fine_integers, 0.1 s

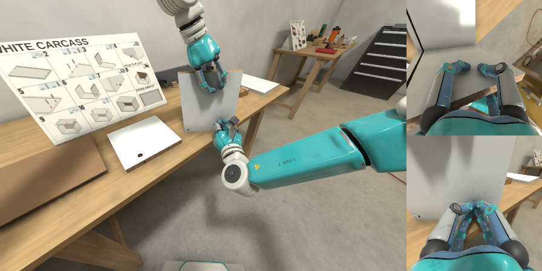R 538 -48 40, 99 14 -1, 10 -70 -71, 1, tips 0 -7 124, 7 0 125, 0 7 124, -7 0 124. L 555 -21 165, 7 -41 -91, 80 -52 30, 19, tips 0 16 122, 18 0 122, 0 -15 122, -15 0 123. Base. Head 2 42. Camera 158 3 324, 74 3 -67, 3 -100 0
53795,-4775,3988,-17726,5914,-16579,98,0,-707,12369,701,0,12478,0,731,12394,-651,0,12383,55488,-2055,16535,24225,12421,-1819,1855,0,1646,12197,1788,0,12214,0,-1549,12194,-1521,0,12253,0,0,0,342,7332

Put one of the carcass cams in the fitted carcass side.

53021,-4907,4199,-17714,5917,-16612,43,0,-258,12088,-241,0,11994,0,23,12035,146,0,12039,55330,-2066,15709,24277,12361,-1836,360,100,-1764,9388,-2812,0,6815,300,2852,6994,2864,0,6661,13,0,1,339,7328
